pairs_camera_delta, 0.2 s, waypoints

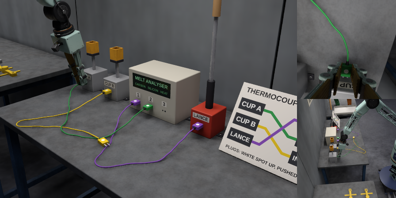R -323 -94 1532, 17 81 55, -74 -26 62, 25. Base. Camera 585, 0 -92 -39

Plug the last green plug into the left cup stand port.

position x=+8 y=-4 z=+8 rotation rx=+0.4 ry=+0.1 rz=-0.3 grip=-25 | base forward=+0 left=+0 turn_left=+0.0
